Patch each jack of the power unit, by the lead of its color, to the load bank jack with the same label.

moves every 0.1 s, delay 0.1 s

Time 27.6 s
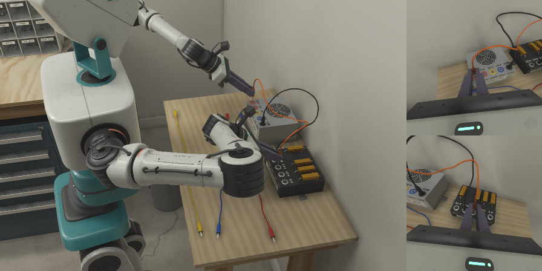C540 R557712478572564525532500405010e519640392 L543703553576565503504500400010e435646600

hold
hold
hold
hold
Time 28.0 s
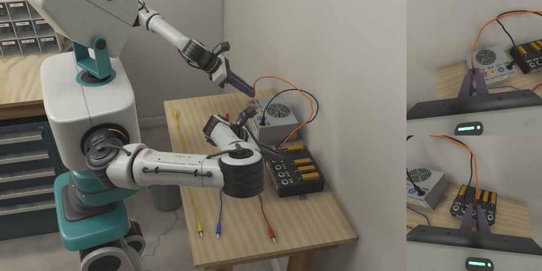C540 R557712478572564525532500405010e519641392 L543703553576565503504500400010e436646600

hold
hold
hold
R499503500500501500500 L499504500500500499500
R499507500 L499508500501500498500
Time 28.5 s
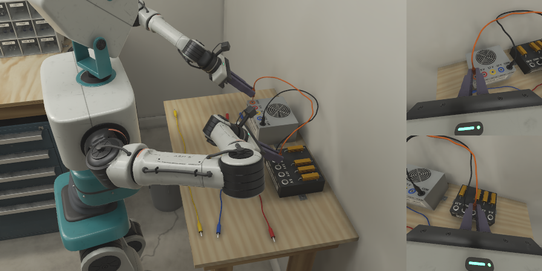C540 R557712478572564525532500405010e519641392 L543703553576565503504500400010e436646600

R499509500e501502503 L500509500e501502501
R500509500 L500509500
R500509500 L500509500
R499510500 L499511501500500501500
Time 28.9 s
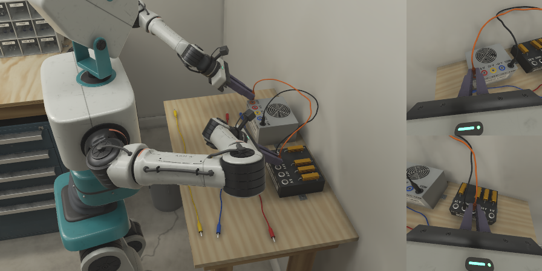C540 R557715478573564524532500405010e519642394 L543707553577563504504501400010e436648600

R499513500500500501500 L499514501500500502500
R499516500 L499517501500500503500
R498516500499500503500 L498517501
R498517500 L498520501500499505500
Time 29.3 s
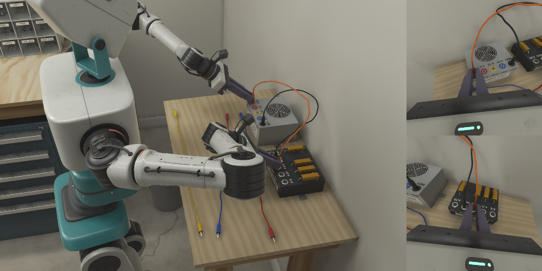C540 R557718478574563524531500405010e520645395 L543709553578563504503501400010e436650600

R498514500499499504500
L498516501
L498516501499500504500
hold
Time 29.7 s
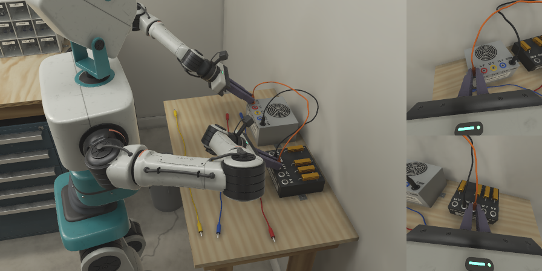C540 R557719478574563524531500405010e520646395 L543710553578563504504502400010e437651600

hold
R498509500 L499510501500500504500
R499505500499500504500e499495500 L499505501500500503500
R499502500500500502500e499495500 L500502501
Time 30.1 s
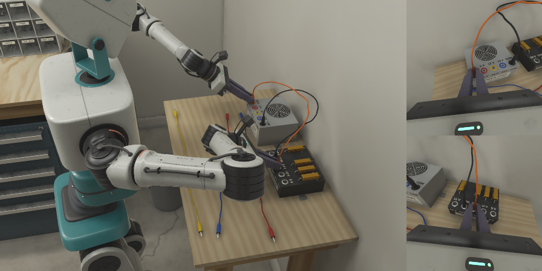C540 R557719478574563524532500405010e520646395 L543710553578563503504501400010e437651600

R500499500 L500499501500500501500
hold
hold
hold
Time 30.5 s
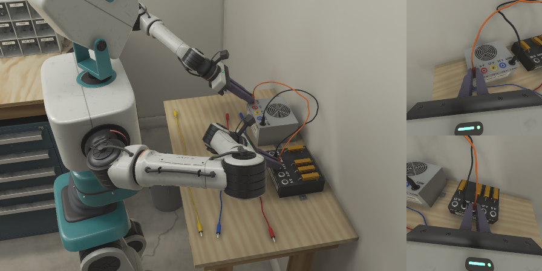C540 R557719478573564524532500405010e520644394 L543710553577564503503501400010e436650600

hold
R500499500500500500510 L500499501500499500510
hold
hold
hold
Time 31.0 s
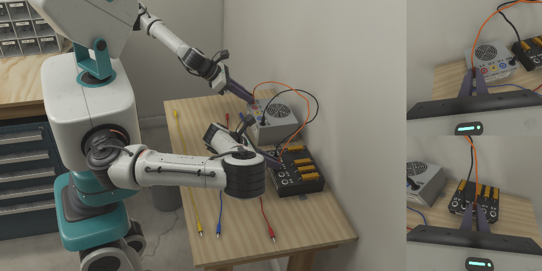C540 R557719478573564524532500405010e520644394 L543710553577564503504500400010e437650600

hold
R499500500
R498493500 L498493500e497493501
R495480499 L495480499e495487501
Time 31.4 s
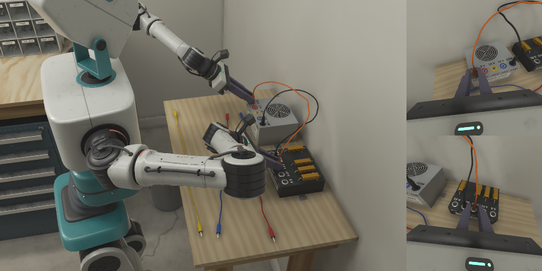C540 R557719478573564524532500405020e520644394 L543710553577564504504501400020e436650600

R492473497497498502500 L491473499502503501500e490483502
R489475496493495505500 L488475500504508504500
R488483496489493508500 L488483499505511506500
R489491496488492510500 L489490499505512507500
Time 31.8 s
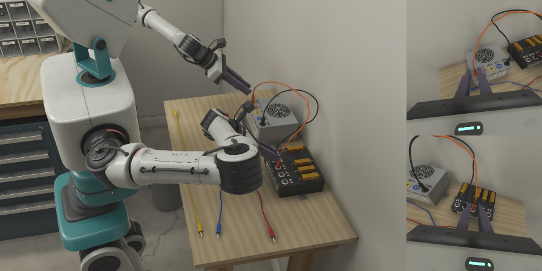C540 R553708476568569523536495407020e517637391 L538699553575566500496505400020e432643601

R490497494488492511500 L489497500505513507500
R491500492488492510500 L491499501505513507500
R491501490488491510500 L493500502505513507500
R492501487488491510500 L495501502505513507500
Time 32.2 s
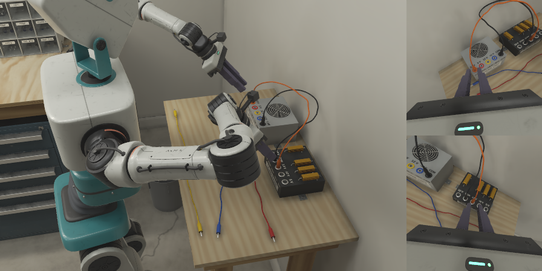C540 R548707474554582517549485414020e515630390 L534697553567574492477511403020e428639601

R492500484488492510500e496491499 L497501502506513506500
R491500482487492510500 L498500502506513506500
R489501481487491510500 L499500503505513507500
R488501480488491510500 L499501504505513507500
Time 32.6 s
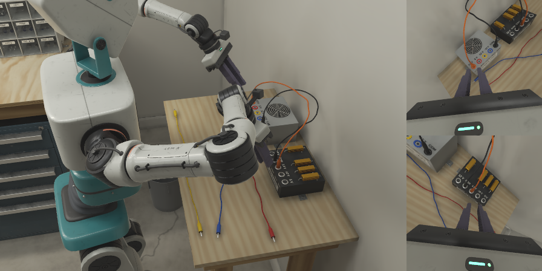C540 R545707466539592506563478425020e513627389 L533698554557581486457515411020e429638601

R487500478488492510500 L499501504506513507500
R485500477488492510500 L499500504506512507500e510494494
R485500477488492510500 L499500505506512506500
R484500476487492510500 L499500505505513506500
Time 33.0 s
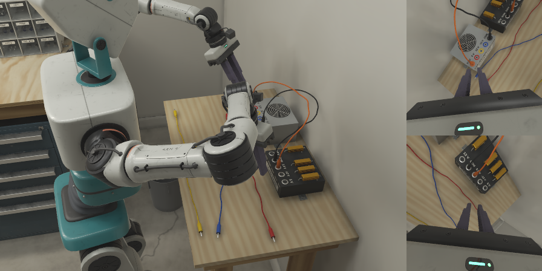C540 R538707457525597493575476438020e512626388 L532698556545588483439516422020e433636599

R483500476487492510500 L499501504505513507500
R482500476488492510500e499496502 L499500504506513507500
R482500475488491510500 L499500504506513507500
R481500476487491510500 L499500505506512506500
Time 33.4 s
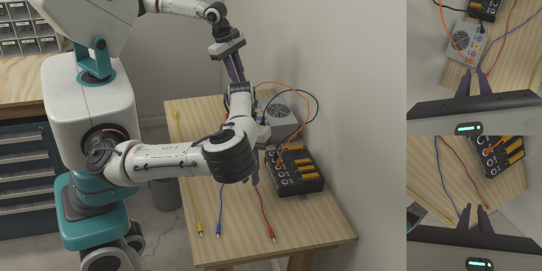C540 R531707446512597478586478453020e512625388 L532698558532593483423515438020e439635596

R481501477487492510500 L500501505505512506500
R480501478488492510500 L501501505505513507500
R480500479488492510500 L501500503506513507500
R481500480487492510500 L502500503506512506500
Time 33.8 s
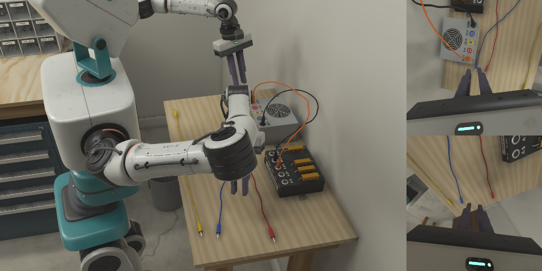C540 R522707436502592461594484468020e512625390 L532698560519597485411510455020e446635591

R481502483487492510500 L503503504505512506500
R481505486488492510500e506500516 L503508504505513507500
R482510489489492509500 L503517502506512507500
R484517493489493508500 L503528501506511505500
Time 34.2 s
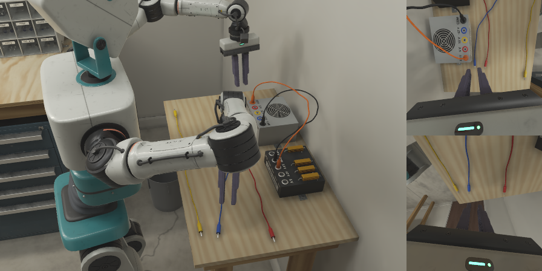C540 R514708429495583444598494483020e514625395 L533700561506599491404503473020e454635585

R487524496492495507500 L503539501504508504500
R492529499 L502546502
R496530500 L501546500
R498526500 L500539500e501515502
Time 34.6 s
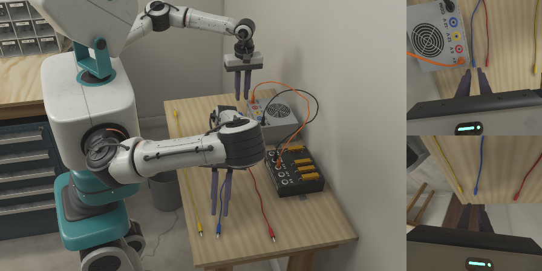C540 R509718427493576436599500489020e519631404 L534715562500600495402499483020e460642581

R500517500 L500527501
R501508500 L501512500
hold
L500499500
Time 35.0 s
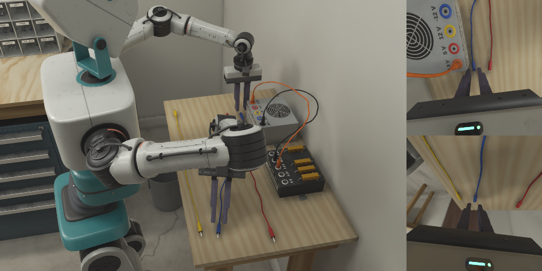C540 R509726427493577436599500489020e521636406 L534727562501600495402500482020e461647581

hold
hold
R500501500500500500504 L500505500
R500503500 L500510499
R500505500 L501513498
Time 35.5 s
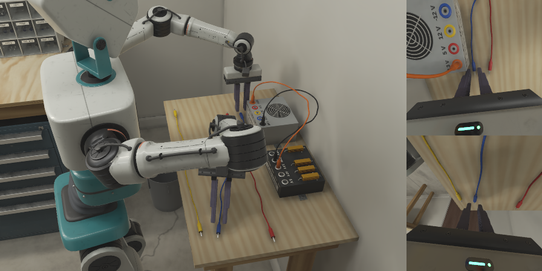C540 R509726427493577436599500489020e521636405 L534729562501600495402500482020e461647581

R500505500 L501513498
R500506500500499500500 L500511497500498500500
R500507500 L499508497500495500500
R500507500 L497504497500493500500
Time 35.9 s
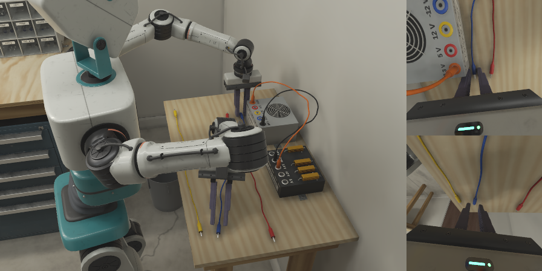C540 R509728427493577436599500490024e521637406 L534734560501600495402500480020e462650581

R500507500 L495501497500491500500
R500507500 L494500496500491499500
R500507500 L495500496500493500500
R500506500 L496501496500496500500
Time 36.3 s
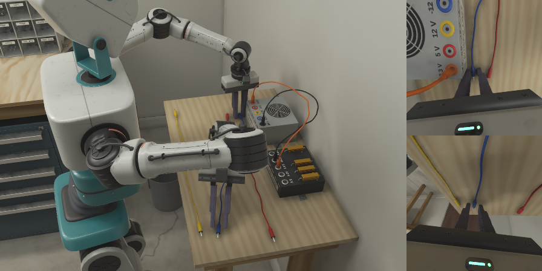C540 R509731427493577436599500490024e522639407 L532735559502600495405500468020e461650582

R500505500
L499501499
hold
hold
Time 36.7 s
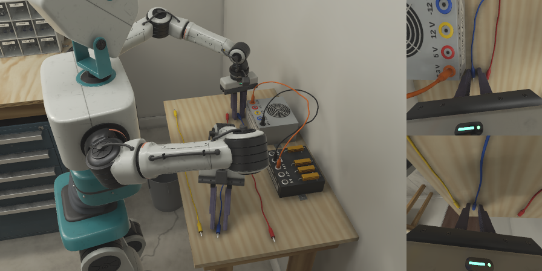C540 R509733427493577436599500490024e522640408 L531735558502600495406501466020e460649583

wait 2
L501500499
L502500498
L501500498
hold
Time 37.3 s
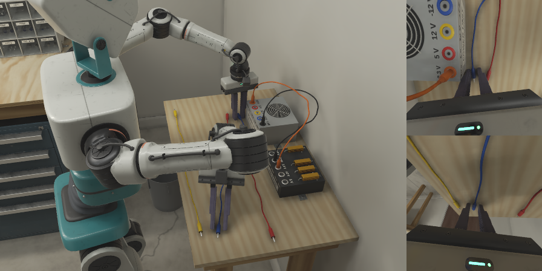C540 R509733427493577436599500490024e522640408 L532735558502600495406500466020e461649582

hold
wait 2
R500500500500500500476 L500500500500499500480
hold
hold
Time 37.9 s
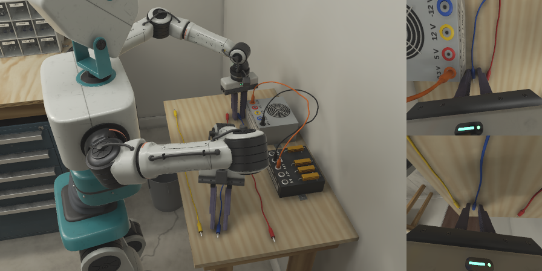C540 R509733427493577436599500490024e522640408 L532735557502600495406500465020e461649582

hold
hold
hold
R500496500 L500495500
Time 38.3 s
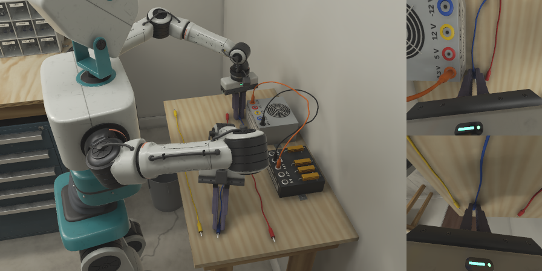C540 R509733427493577436599500490011e522640408 L532735557502600495406500465011e461649582

R500489500e497489500 L498487500
R500479500501501499500e495484494 L497476500498500499500
R500470501503503497500 L496467501497498497500
R499463502506505495500 L497459499495496494500
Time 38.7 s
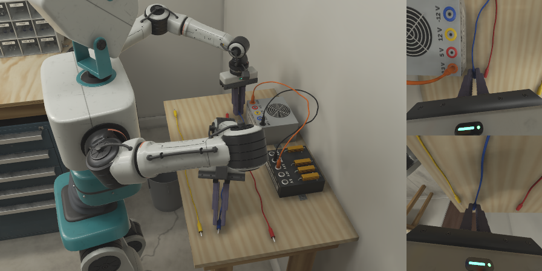C540 R509726427494578438599499489011e521636406 L531727558504600494406501465011e459647584

R499458503509506493500 L499452497492495492500
R499455504510507491500 L501449496490494490500e474482516
R499456504511509490500 L502450496489493489500
R501461505512509490500 L502455495489492488500
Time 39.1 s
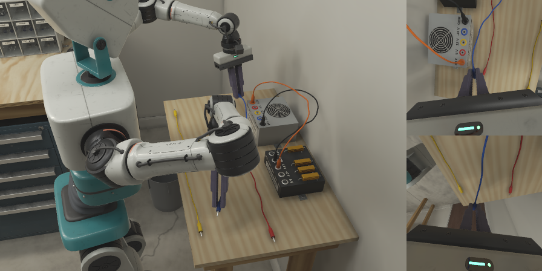C540 R509708429498587450597489478011e514626393 L531707556518597483411509456011e449639591

R506466507513509490500e478487472 L504461494489492488500
R512471509513509490500 L505467494488492488500
R517477511513510490500 L506473494488492488500
R523482512512510490500 L507479494489492487500
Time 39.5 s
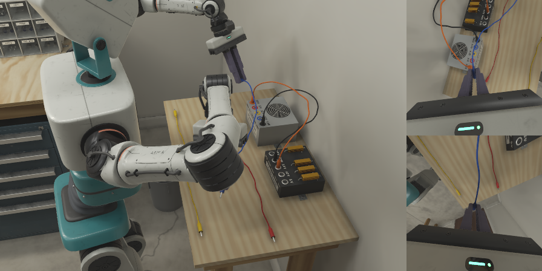C540 R512693432507595469590481462011e505620380 L532690554538587471419516443011e437637597

R528486513512509489500 L508484494489493487500
R531490513513509489500 L507489494488493488500
R533494514514509489500 L507493494488492488500
R535497515513509489500e496505491 L507497494489492487500
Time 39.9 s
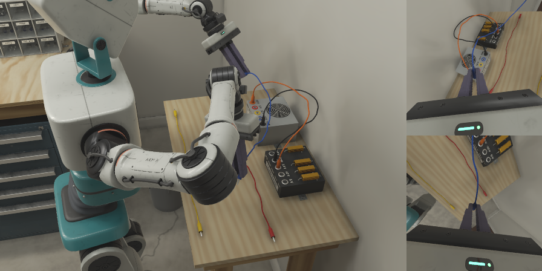C540 R525688438518597486580477445011e501622374 L535683551558573463430520431011e427641602

R535499515513509489500e498505494 L507499495489492487500
R535500516513509488500e499506494 L506500495489492488500
R535501515513509488500 L507500494489492488500
R531500514513508489500 L506500494489493488500
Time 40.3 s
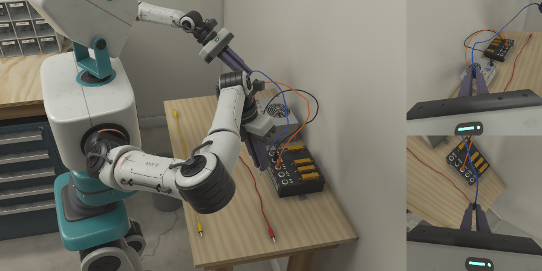C540 R540687445533594501567477430011e500625371 L538683549575553461444520420011e420646605

R526499514512507490500 L505499494490493488500
R522499513511507491500 L504500493491494490500
R519500513510507492500 L504500490491495490500
R516500514510507492500 L504500490491494490500
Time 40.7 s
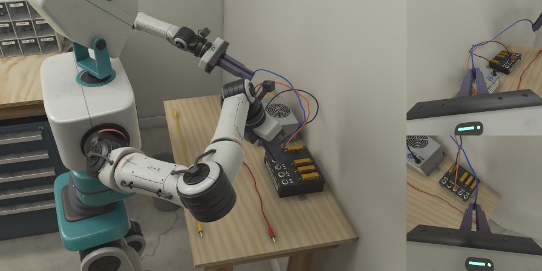C540 R551687451547587513555482419010e501628369 L541683546586534462455516412011e416652606

R511500514510507492500 L504499492491494491500
R505500512509506492500 L503498493492495492500
R502500510508505493500 L503499491494495492500
R501499510507505494500 L503499490494495492500e501551488
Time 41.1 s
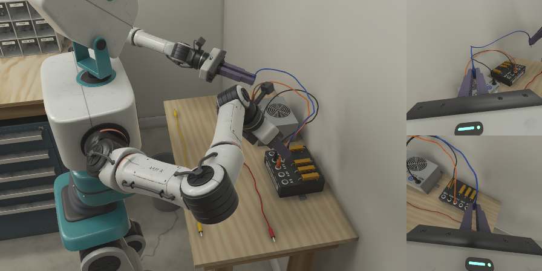C540 R555687457559579519545488412010e502630370 L542683541592518466464510407011e417669605

R501501511507505495500e503498504 L503500489494496492500e500563479
R499503511507504495500e504498505 L502502491494496493500e499571469
R498503510507504494500 L502502492494495493500e496571460
R498506511507505494500 L502505492494495493500e495568451
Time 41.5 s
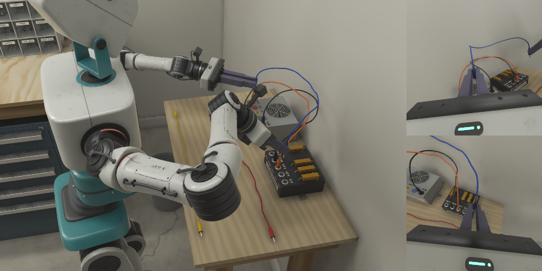C540 R555688461566571523538494408010e503630371 L543683537595505470470505405011e417694597

R497518516506504495500 L503515488494495494500e493566439
R498533519505503496500 L504527486495496495500e490558434
R502543514503502498500 L507534488e490539446
R507545509 L509536492499499499500e493521465
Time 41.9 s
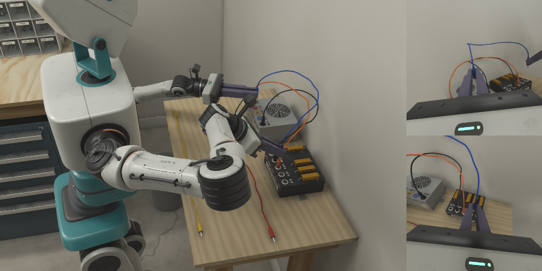C540 R555698468572565525532500405010e509632378 L545691531597495476476500403011e414721573

R509536505 L510528495e499510480
R508523503 L509518497e503506488
R505511502 L505508498e503502494
Le501500498
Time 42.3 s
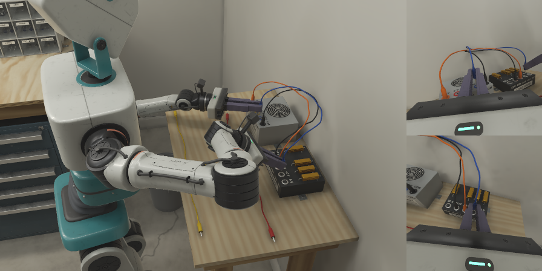C540 R558712470572564525532500405010e515639384 L549702529597495477477500403011e413727561

hold
hold
hold
R499503499500500499500 L500503499500500499500
R499506498 L500507498500500498500
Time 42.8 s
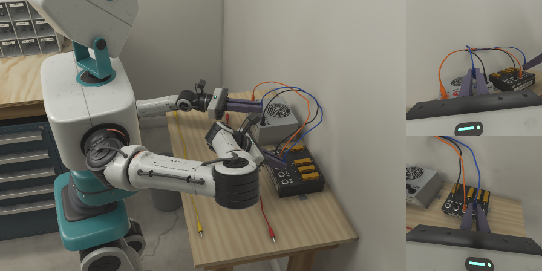C540 R558712470572564525532500405010e515639385 L549702529597495477477500403011e413728561

R499508499 L500509499
R500509500 L500509500e497503495
R500510500 L500509500
R499510500 L500510500
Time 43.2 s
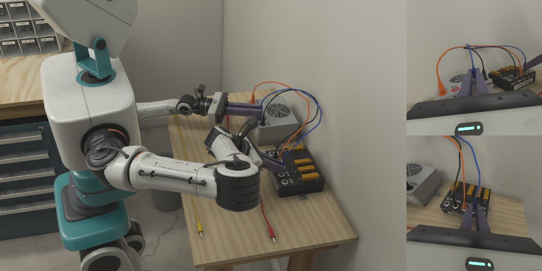C540 R558716470573564525532500405011e516642385 L549706529597493477477500403011e412728559

R499512499500501501500 L500513500500500501500
R499516499 L500517500500500503500
R498516499499500503500 L500517500501500504500e497503495
R498518499 L500518500
